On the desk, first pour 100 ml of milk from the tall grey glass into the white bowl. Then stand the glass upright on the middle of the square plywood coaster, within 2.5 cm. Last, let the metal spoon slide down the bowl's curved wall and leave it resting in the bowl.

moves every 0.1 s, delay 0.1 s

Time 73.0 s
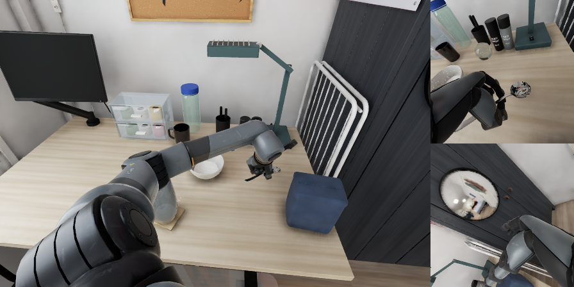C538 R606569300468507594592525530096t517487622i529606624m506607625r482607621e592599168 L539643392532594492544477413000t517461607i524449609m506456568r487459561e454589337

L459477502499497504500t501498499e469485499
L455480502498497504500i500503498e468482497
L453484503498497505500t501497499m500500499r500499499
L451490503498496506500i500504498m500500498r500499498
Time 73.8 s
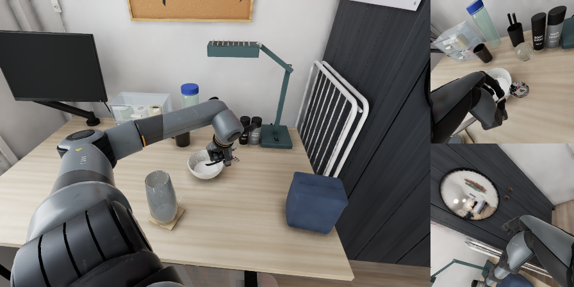C538 R606569300468507594592525530096t517487622i529606624m506607625r482607621e592599168 L500630394520598491556481419000t517460607i524450609m506456565r487457558e428572334

L451502503498496506500m500500501e479480489
L454505502498496506500t500498499i500502499m500500502r500501501e483482490
L460509502498496506500m500500503r500501502e486487491
L467512502499496505500r500501503
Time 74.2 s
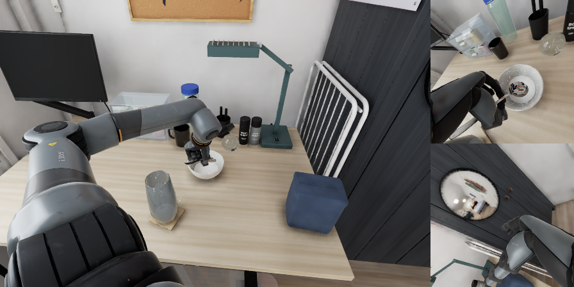C538 R606569300468507594592525530096t517487622i529606624m506607625r482607621e592599168 L480631394512599489562484423000t517460607i524450609m506456566r487458558e419564329

L475512501499497504500m500500502
L484509500499498503500
L491506500
L496503500
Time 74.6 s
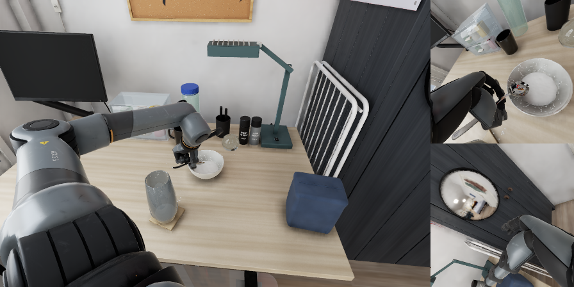C538 R606569300468507594592525529096t517487622i529606624m506607625r482607621e592599168 L470635395508599488566486426000t517460607i524449609m506456568r487459560e416562327

L499501500500500501500m500500501
hold
L500501500
hold
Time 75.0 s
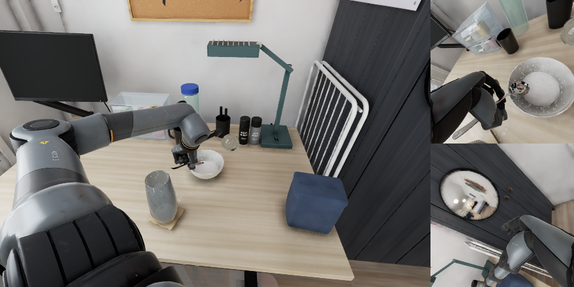C538 R606569300468507594592525529096t517487622i529606624m506607625r482607621e592599168 L469636395507599488566486426000t517460607i524449609m506456568r487459561e416562327

hold
hold
hold
hold
